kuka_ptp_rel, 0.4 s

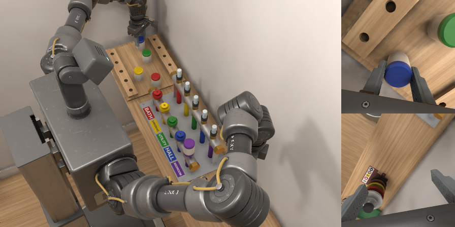R joints 155 43 -131 122 -75 42 -153, 405 -335 387, 0 0 -100, 76 65 0, 110. L joints 98 57 -129 67 -61 16 -141, 516 598 49, 1 0 -100, -90 -44 -1, 40. Torso joints 735. Base. Camera -54 -722 1422, 28 51 -81, 87 -50 -1

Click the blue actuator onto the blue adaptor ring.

R: PTP_REL {A1 -0.36, A2 0.30, A3 -0.06, A4 0.46, A5 0.32, A6 -0.58, A7 0.37}
L: PTP_REL {A1 4.28, A2 2.10, A3 5.15, A4 3.21, A5 -8.64, A6 -2.49, A7 -1.00}
L: GRIP(30.6)
SET_torso({t1 3.9})
